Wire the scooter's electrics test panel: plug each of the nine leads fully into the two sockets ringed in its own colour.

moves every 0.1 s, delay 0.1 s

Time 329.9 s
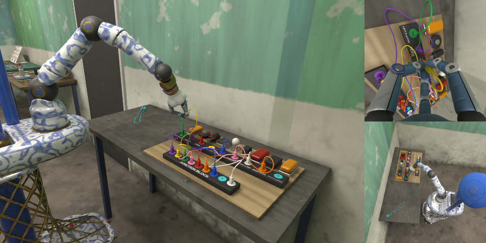C522 R506593516538585536592460498006t500492644i512505645m489505645e412497504

R541507477491491484500t500503499
R540511478491491485500
R539516479490491485500
R535524482490492485500
R528530485491493486500m516497491
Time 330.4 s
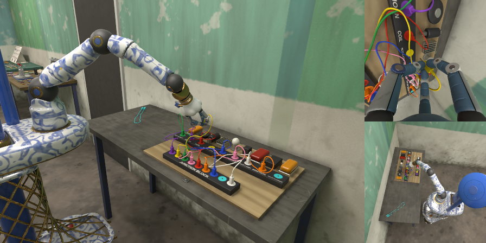C522 R530601503555578529575438524006t500492644i512505645m488505645e425512495

R517533491494495491500e513525486
R508532496497498495500e510521491
R502526500t500507496i486494493m514494493
R500519500
R500510500
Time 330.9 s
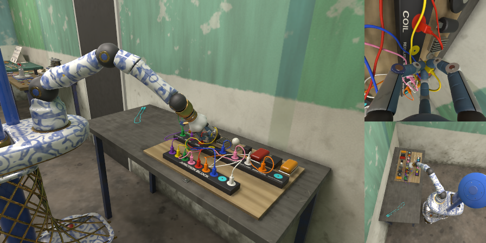C522 R534615500561574527568433531006t500493644i512504645m488504645e430523489

Rt500506497
hold
hold
R500505501501500500500
R501509501502500499500
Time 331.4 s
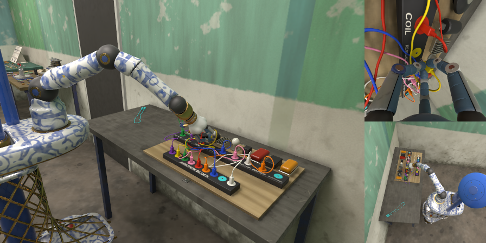C522 R535616500561574528568433531005t500493643i512504645m488504645e430523489

R501510500
R500508500
R500506500
R500505500
R499506500
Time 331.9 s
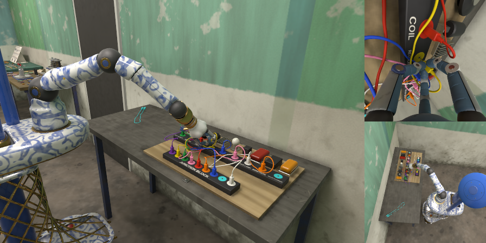C522 R535621501562573529567432530005t500493643i512504645m488504645e431526487

R499507500
R500507500
Ri486493492m514493492
Rt500504498
hold
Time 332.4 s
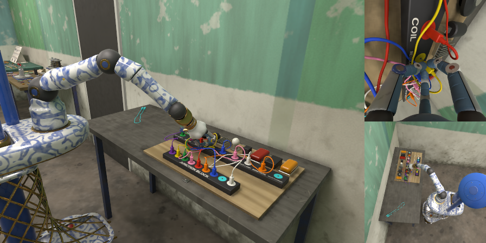C522 R535621500562573529567432530005t500495643i511506645m488505646e431527486

hold
R500502501
R500499501
R500498501
Rm515494492
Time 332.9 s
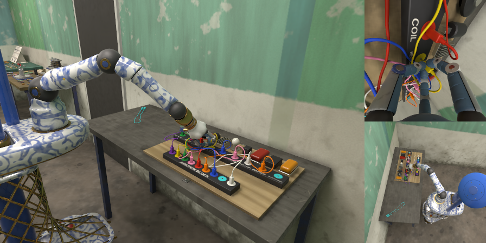C522 R535621500562573529567432530005t500494644i512504645m488504646e431527486

R500501500
R500503499
R499505499
R500507500
hold
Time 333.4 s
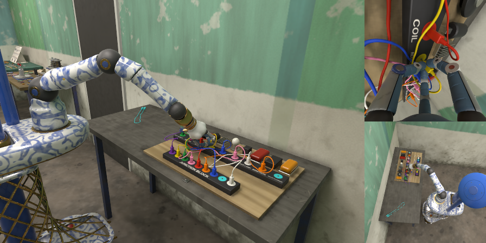C522 R534622500562573529567432530005t500494643i512504645m488504646e431527486

hold
hold
R500505501t500512493i478490485m522490485
R501508501t500518488i470485477m530485477
R501509501t500518488i470485476m530485476
R502511501i470484476m531485475
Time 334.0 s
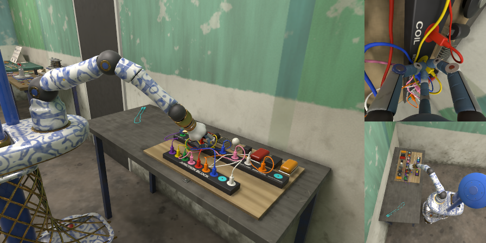C522 R534624500562573529567432530004t500495643i511505645m489504645e431528485

R502513502
R503514502t500517488
R503512501i469483475m531484475
Rt500517488i469483474m531483474
R502507501i468482473m532482473
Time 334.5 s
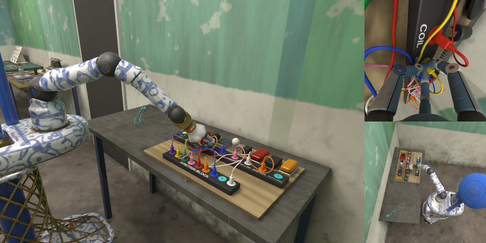C522 R534625500562573529567432530003t500497641i511506645m489506645e432530484

R502502501t500517488
R502502501
hold
hold
R502502501t500514490i471485477m529485477
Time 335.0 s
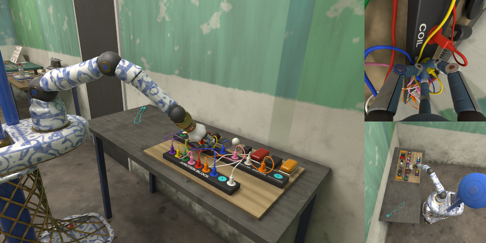C522 R534625500561573529567432530002t500497642i511505645m489505645e432529485

R502501501t500503497i483492489m516492489
Rt500489503i500501499m500502499
Rt500484505i506505502m494506502
R501501500t500483506i506507502m493507502
R500500500t500482506i506507502m494507502
R499500500t500482505i503503501m497502501
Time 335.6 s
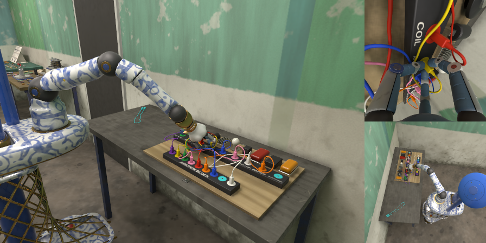C522 R535624501562573529567432530014t500490643i515508646m485508646e432529485

R498499500t500482505i501500500m499501500
R497494499t500483505i499499500
R495488498t500484505
R493479497
R490470497501501501500
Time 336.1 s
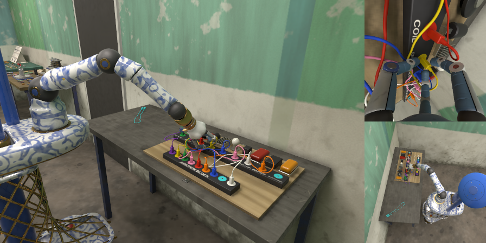C522 R534621500562573529567432530028t500475648i518510647m483510646e430526485

R486462500504503503500t500507497i496497498m503498499
R481457506508506506500t500516494i491495495m508495496
R473459520511509509500t500520493i486492493m514492493
R466464534513511511500t500503500i503502501m498501501
R463474546514512512500t500497502
